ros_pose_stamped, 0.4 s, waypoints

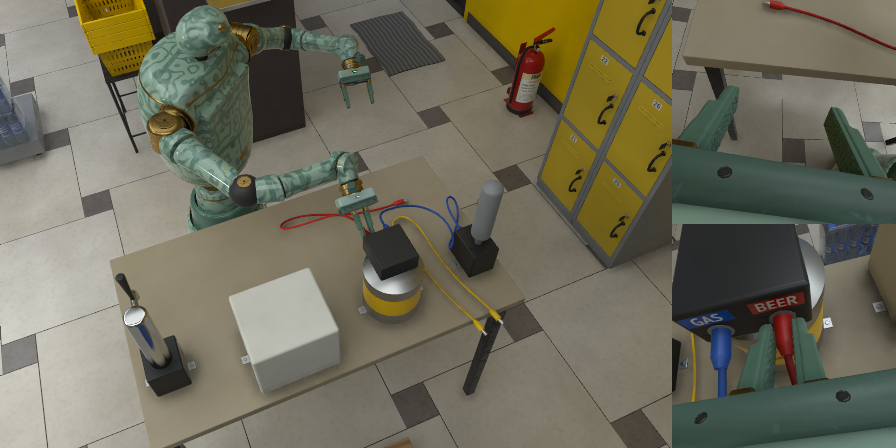R 703 -264 220, 57 -59 -58, -72 -69 -1, 16. L 472 318 171, 48 -66 -57, -81 -58 0, 78. Base. Camera 1023 -1228 1564, -24 56 -79, 93 36 -3
right_pose: {position: {x: 0.7028, y: -0.2641, z: 0.2202}, orientation: {x: 0.816, y: -0.349, z: 0.425, w: 0.177}}
right_gripper: {position: 0.0162}
left_pose: {position: {x: 0.4716, y: 0.3181, z: 0.1710}, orientation: {x: 0.789, y: -0.406, z: 0.412, w: 0.209}}
left_gripper: {position: 0.0777}
base: {forward: 0.0000, left: 0.0000, turn_left: 0.000}

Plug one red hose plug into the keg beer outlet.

right_pose: {position: {x: 0.7014, y: -0.2628, z: 0.2207}, orientation: {x: 0.816, y: -0.349, z: 0.425, w: 0.177}}
right_gripper: {position: 0.0302}
left_pose: {position: {x: 0.4711, y: 0.3183, z: 0.1712}, orientation: {x: 0.789, y: -0.406, z: 0.412, w: 0.209}}
base: {forward: -0.0002, left: 0.0001, turn_left: 0.000}
